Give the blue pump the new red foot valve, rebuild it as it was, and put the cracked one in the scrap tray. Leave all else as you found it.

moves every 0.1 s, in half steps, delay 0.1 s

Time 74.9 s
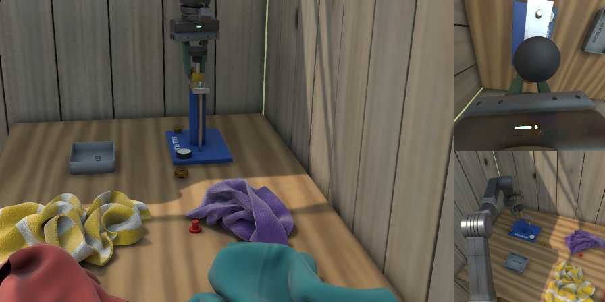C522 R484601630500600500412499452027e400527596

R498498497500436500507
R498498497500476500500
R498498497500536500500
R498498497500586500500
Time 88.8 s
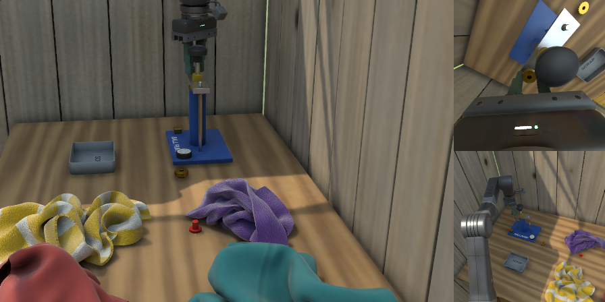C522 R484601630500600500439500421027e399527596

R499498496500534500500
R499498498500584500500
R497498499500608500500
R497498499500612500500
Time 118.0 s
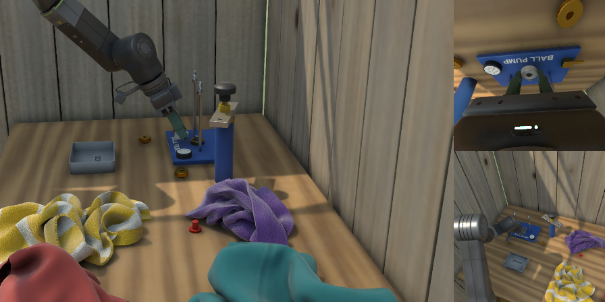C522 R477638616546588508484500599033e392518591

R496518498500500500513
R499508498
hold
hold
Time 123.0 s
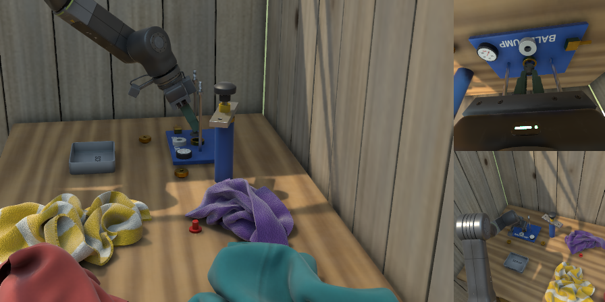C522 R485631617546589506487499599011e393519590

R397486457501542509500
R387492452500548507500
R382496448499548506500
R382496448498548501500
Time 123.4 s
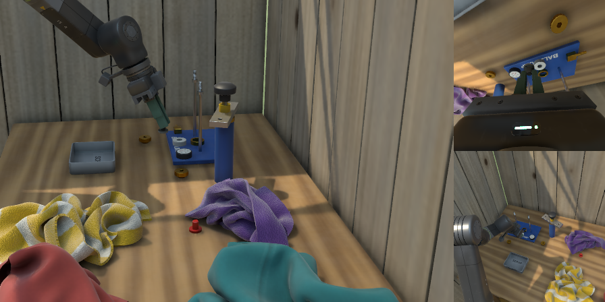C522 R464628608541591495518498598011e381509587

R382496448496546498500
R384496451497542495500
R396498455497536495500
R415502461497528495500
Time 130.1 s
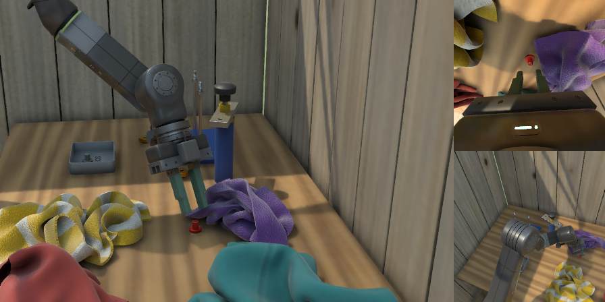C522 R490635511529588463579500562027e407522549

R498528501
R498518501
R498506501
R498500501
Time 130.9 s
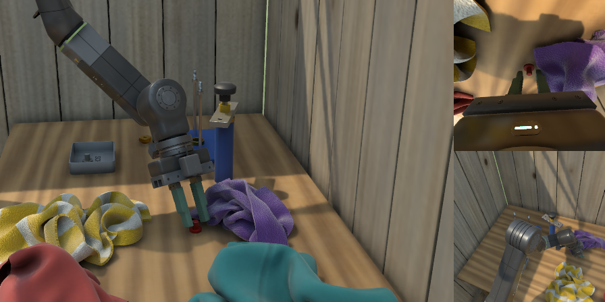C522 R490642511529588463579500562025e410525548

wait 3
R497498499500500500497
R497492499
R498478501
R487464506500498500500
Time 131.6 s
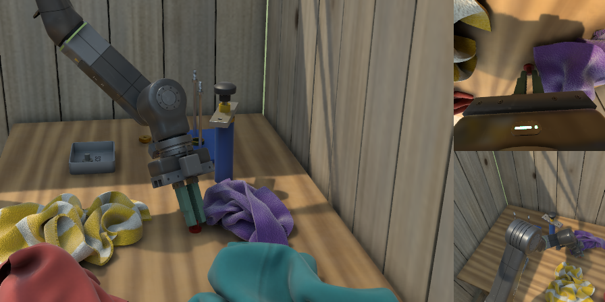C522 R490641511529588463579500562010e410525548

R467456513498496504500
R454458529497490507500
R453466552498482508500
R462476579500476510500
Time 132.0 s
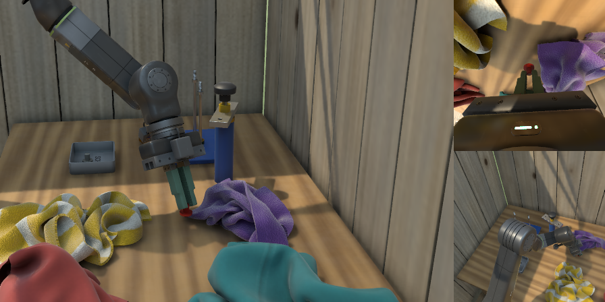C522 R485633515528589463576503565010e403518550

R474484607501468509500
R485490627503464505500
R493492634504462502500
R497494633504462502500
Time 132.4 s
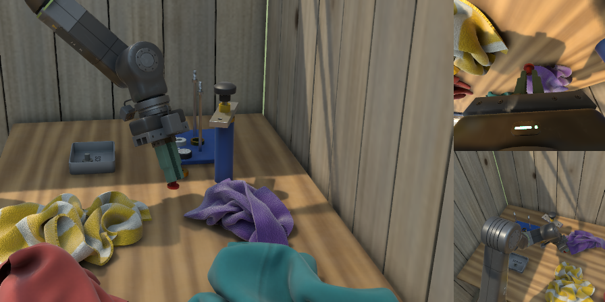C522 R479629536531590470559506580010e396512560

R498494635504462502500
R498494635506462501500
R498494635506462498500
R500496634506462498500
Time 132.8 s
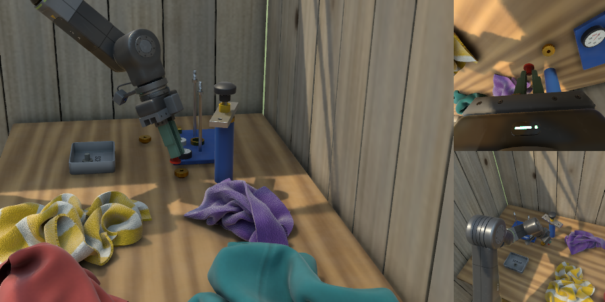C522 R478628566536592482534505594010e391511571

R501496635506462498500
R504496633505464497500
R510496631505464494500
R523500615504468492500
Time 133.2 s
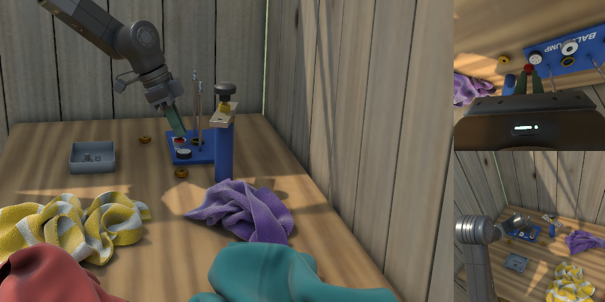C522 R479627596541591496506501600010e389512581

R538506590503474491500
R541518559502480492500
R528530530
R514530510502496499500
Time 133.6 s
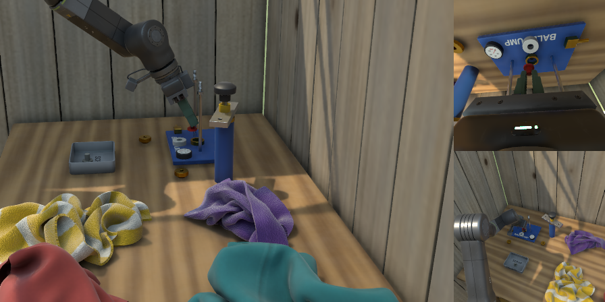C522 R486630616546589507486500599010e393518590

R504522502
R499510498
hold
hold
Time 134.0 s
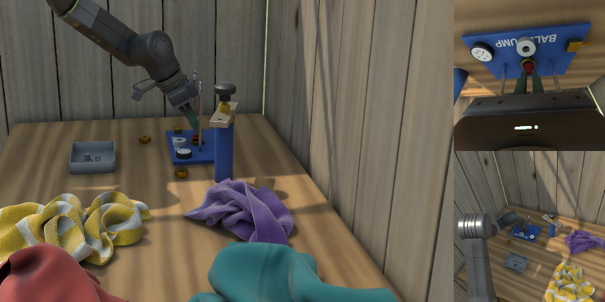C522 R488635618546588508484500599010e396521592

hold
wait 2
R499498496
hold
hold
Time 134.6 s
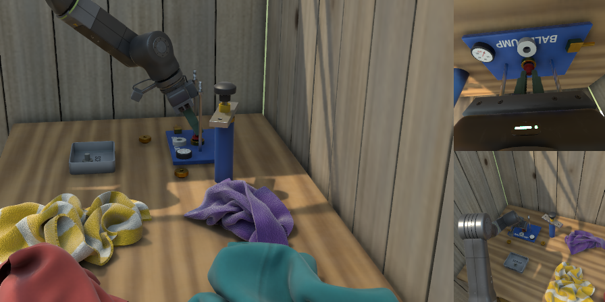C522 R488635618546588508484500599010e396521591

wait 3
R499500498
R499502498
R499504498
R499506498
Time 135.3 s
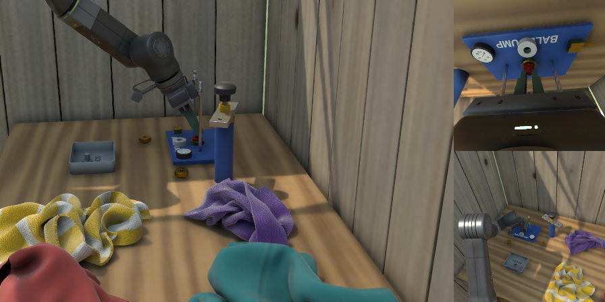C522 R488635618546588508484500599010e396522591

R499508498
R499510498
R499508498
R499504498
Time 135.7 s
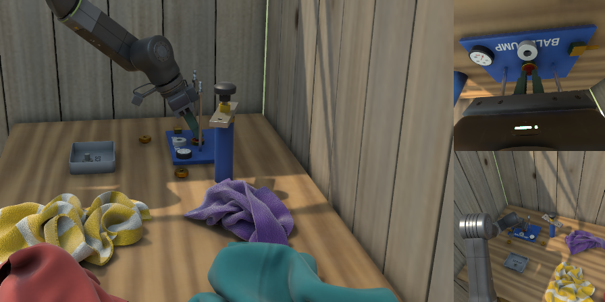C522 R488638618546588508484500599010e397523592

R498502497
hold
hold
hold
R499498498499500498516
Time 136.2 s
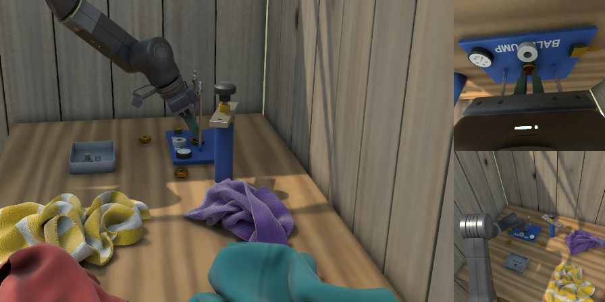C522 R488638618546588508484499599010e397523592

hold
hold
hold
hold
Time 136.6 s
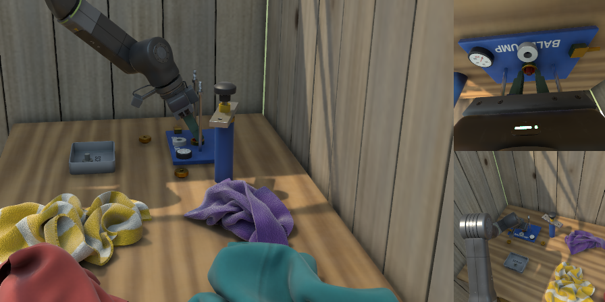C522 R488638617547588508484500599026e397523592

hold
R499492498
R497482499
R494474499500500500519
R489470498
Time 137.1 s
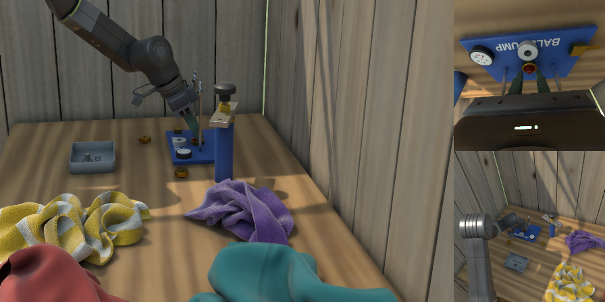C522 R488637617547588508484500599026e397522592

R474476494
R454490490
R450498491
R461500493
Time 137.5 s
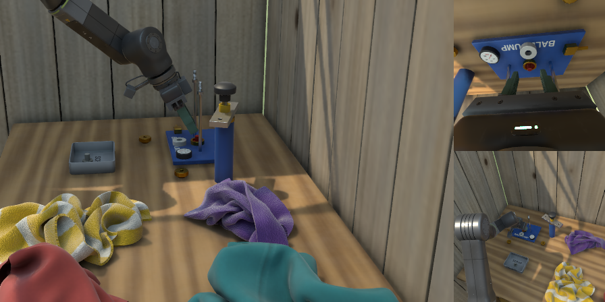C522 R482632616547588507484500599045e392518590

R478500496
hold
R496498498
hold
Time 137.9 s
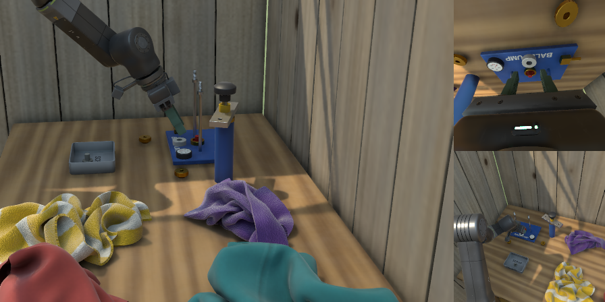C522 R477633616547588508484500599045e389515590

hold
R499516498
R497532499
R497536499
R499530498
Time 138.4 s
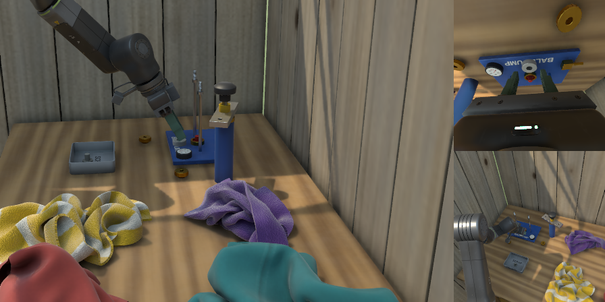C522 R477637616546588507484500599045e391517591

R499516498
hold
R499498498
R499498498500500500484
hold
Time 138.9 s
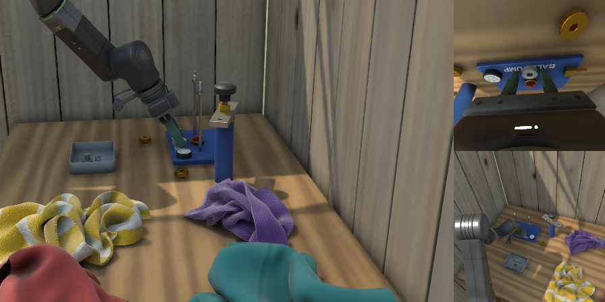C522 R477641616547588507484500599045e393519592

hold
hold
hold
hold
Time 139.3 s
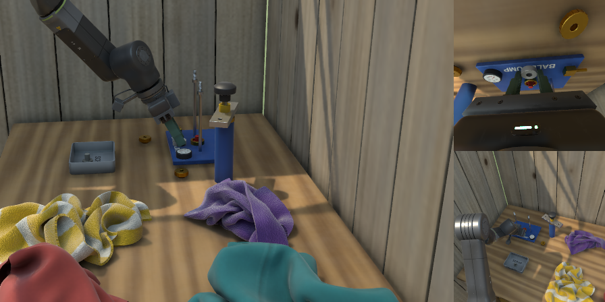C522 R477641616546588507484500599033e393519592

hold
R499498498500500500496
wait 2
R499486498
R500474500
R507468500
R521470502
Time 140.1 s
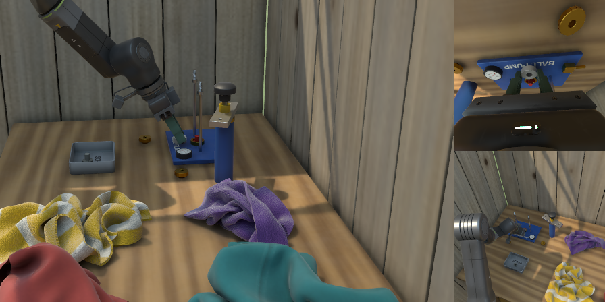C522 R477638616546588507484500599033e392518591

R537476504
R548484506
R539496504
R521506502
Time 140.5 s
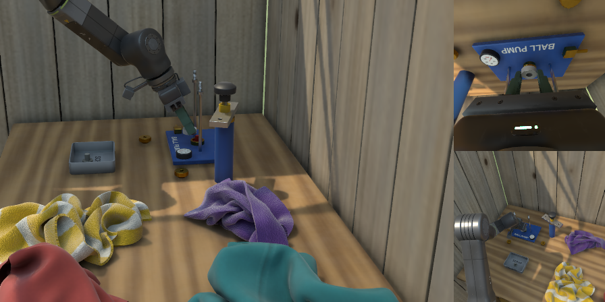C522 R484633617546588507484500599033e393519591

R507506500
hold
hold
hold
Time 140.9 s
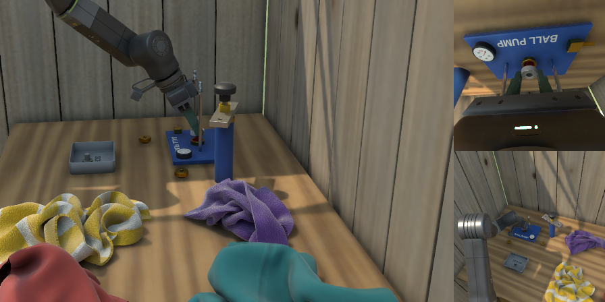C522 R488634617546588507484500599033e395521591

hold
R499500498
R499502498
R499504498
R497504499
R497506499
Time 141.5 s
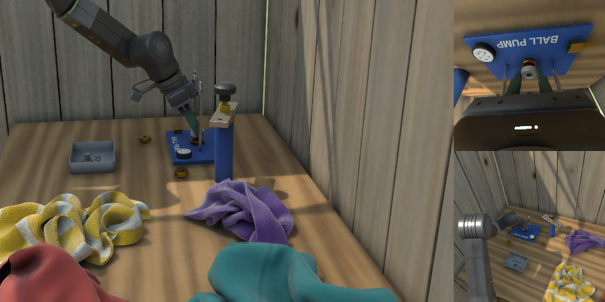C522 R488635617546588507484500599033e396521591

R499506498
R499508498
R499506498
R499504498
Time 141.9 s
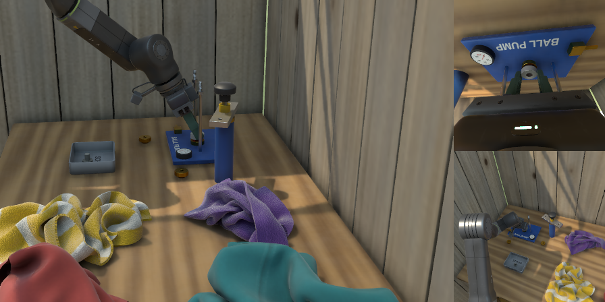C522 R488637617546588507484500599033e397522592

R499502498502500499513
hold
hold
hold
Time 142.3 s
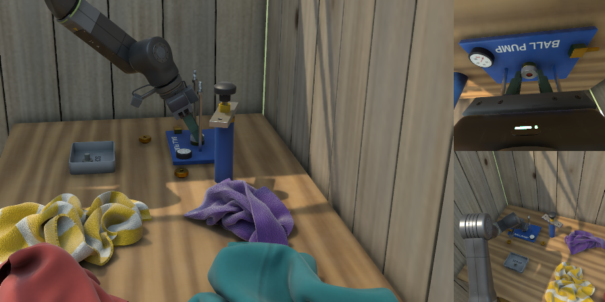C522 R488638617547588508484500599033e397523592

hold
hold
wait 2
R499486498
R497474499
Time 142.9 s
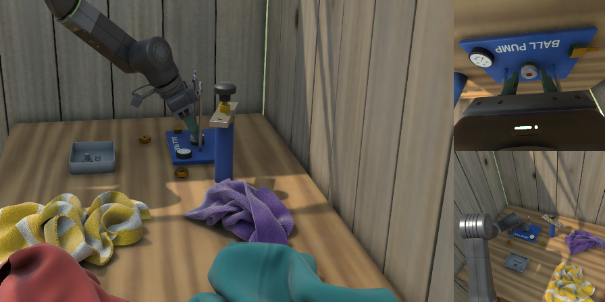C522 R488638617547588508484500599046e397523592

R491468497504506502500
R482470495507516503500
R473480489514536503500
R471488483519552504500
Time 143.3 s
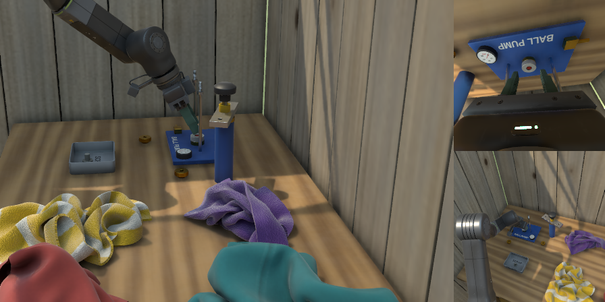C522 R485632617546588507493496600046e394519591

R485494474523564499500
R501492466525570495503
R508492463528570491500
R506494467525566487506
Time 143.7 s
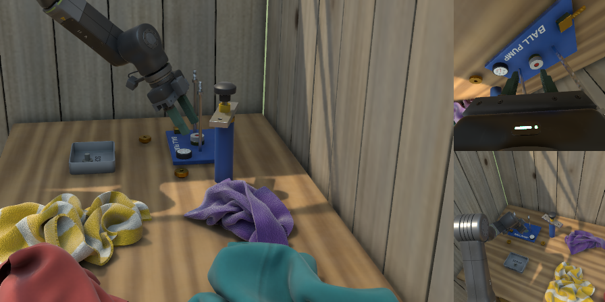C522 R483630611549587500540478589046e391517589

R492496481523556487500
R475496493521550488500
R458496488524552489500
R452494477528558488504
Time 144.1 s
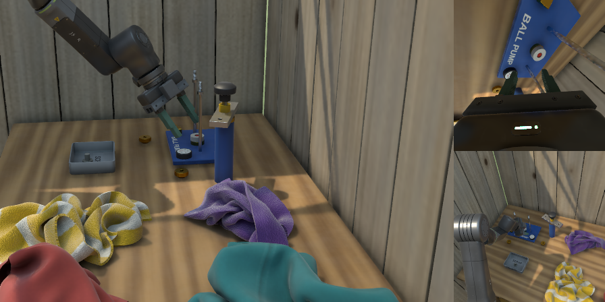C522 R480630607556583492569460560052e390516588

R463490465531564486500
R480490458533568485500
R499488457535568481500
R512488460536566475500
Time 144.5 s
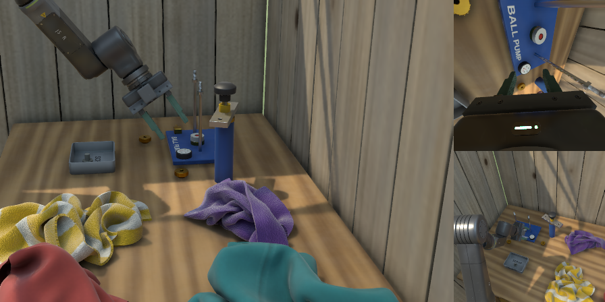C522 R474628600559579483581442511056e387512585

R518486463537564472500
R521486464538562471500
R521486464542560469500
R522488465543558468500
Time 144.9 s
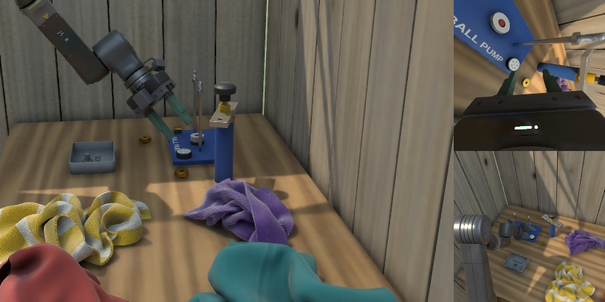C522 R479625592565572475560432458056e389512583

R522486465544556465500
R523486467545554464500
R523486467548552464500
R523486467549550462500
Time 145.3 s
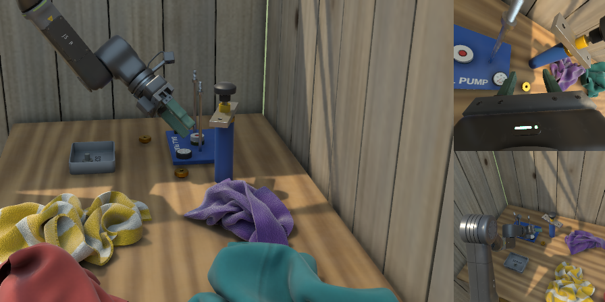C522 R484623585571564470517443420056e392513579

R522486465549546462500
R522486468550544463500
R520488472547538465500
R517492476540530470500
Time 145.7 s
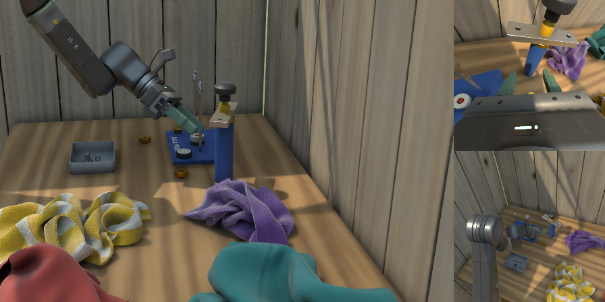C522 R489620578576555466475477406056e395515575

R514494481529520478500
R509496489517512486500
R504498495508506494500
hold
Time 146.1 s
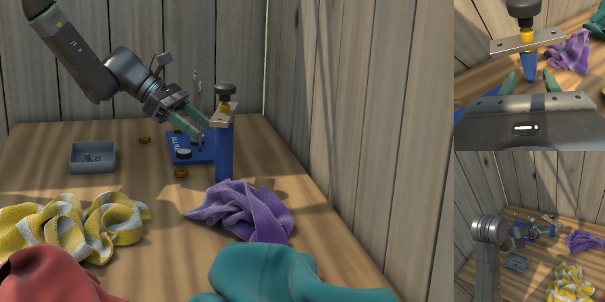C522 R492619574579550465460499408056e398516573

hold
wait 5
R503500501502506499500
R511504498502510499500
R526516489500508500500
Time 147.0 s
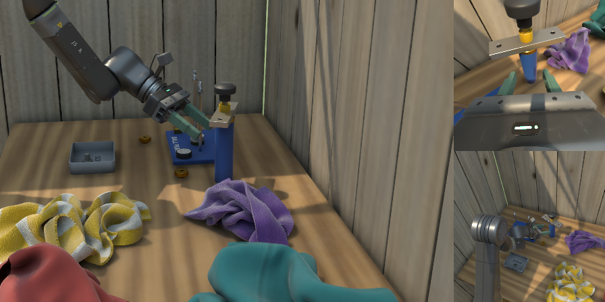C522 R493619575579550464458500409056e398516574

R542526476500506500500
R550530473
R546530475
R532520480
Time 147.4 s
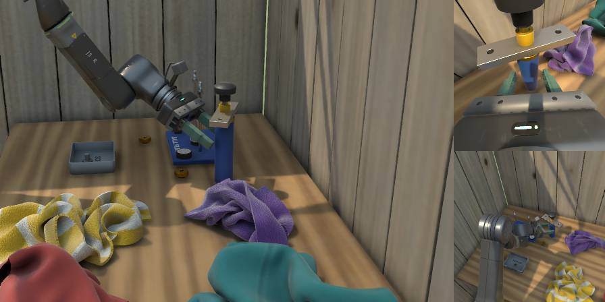C522 R501624571577550460454500411056e405523573

R518512488
R508504494
R502500499
hold
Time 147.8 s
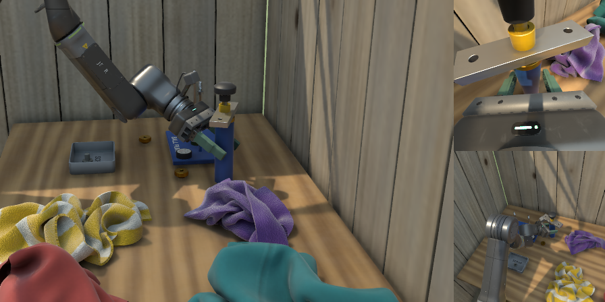C522 R507628568577550461454500411056e409527572

R497498499500500500460
R497498499500500500460
R497498499500500500460
hold
hold
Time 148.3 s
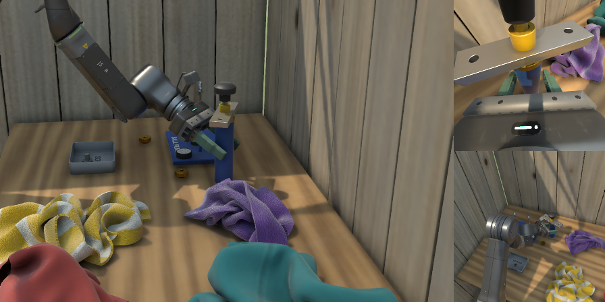C522 R506628568577550460454500411045e409526572

R499498498500500500460
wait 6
R500486500
R497472502
R481456508499498498500
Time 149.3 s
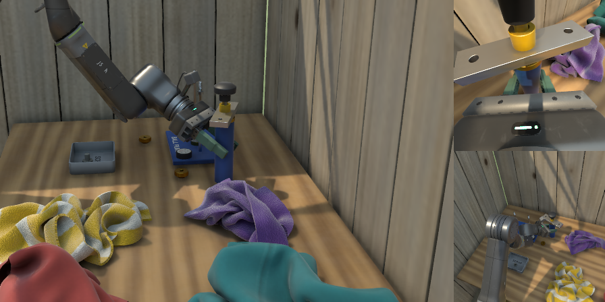C522 R506627568577551461454500411040e409526572

R465448517499494498500
R449448532499490498500
R436456549500488500500
R433464558500486500500
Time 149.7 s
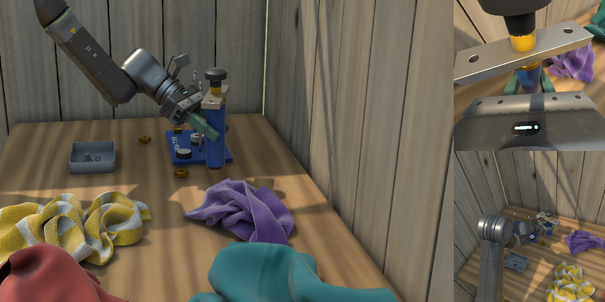C522 R500618572579550464458500409040e401518572

R435472564500486500500
R440482571500486500500
R446488576500484500500
R457492583500482500500
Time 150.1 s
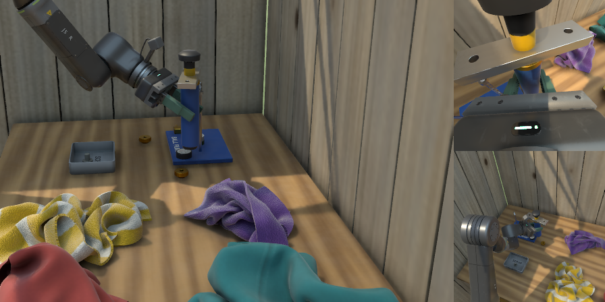C522 R486612586582550472468500405040e390511576

R472494590500480500500
R494494594502478499500
R515494589502478499500
R536498570500482500500
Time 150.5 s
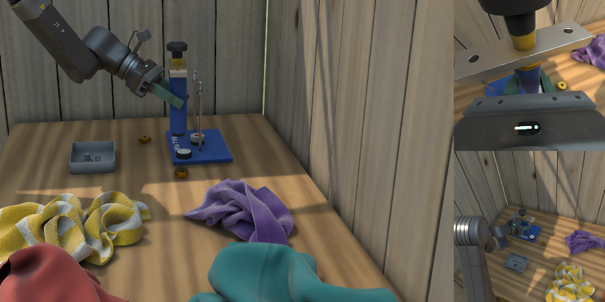C522 R480611606585550484482500402040e386510582

R548502549501486502500
R541508525501490502500
R525514507
R509516499
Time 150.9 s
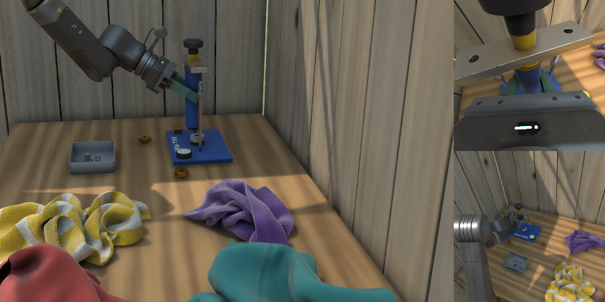C522 R489613617586551494493499400040e390514586

R502514496
R499508496
R498504497
hold
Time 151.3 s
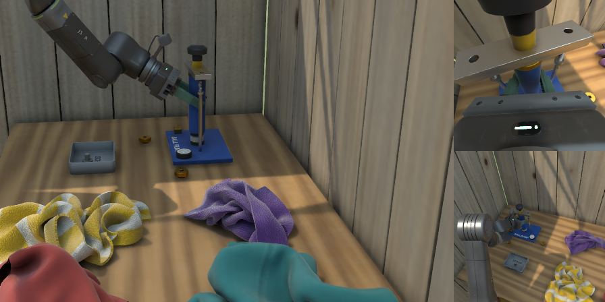C522 R490617617586551494494500400040e393517586

hold
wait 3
R498496497
hold
hold
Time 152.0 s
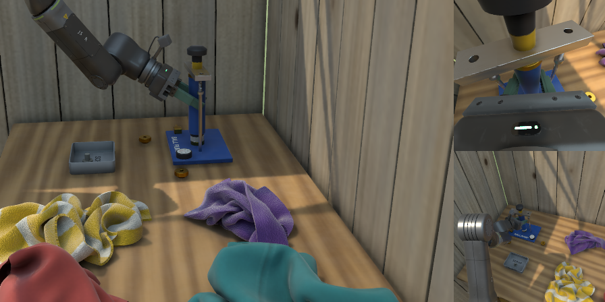C522 R490617617586551494493500400040e393517586

R499496498
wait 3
R499498498
R499500498
R499502498
R499502498
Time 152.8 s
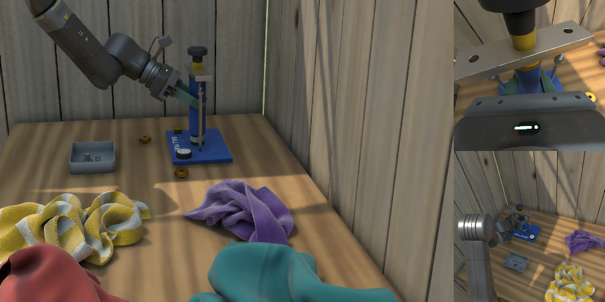C522 R491617617586551494493500400040e394517586

R499504498
R499506498
R499506498
R499504498
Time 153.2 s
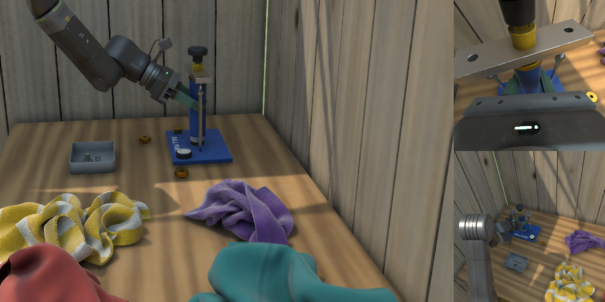C522 R491619617586551494493500400040e395518587

R497502499
R497502499
R497506499
R499506498
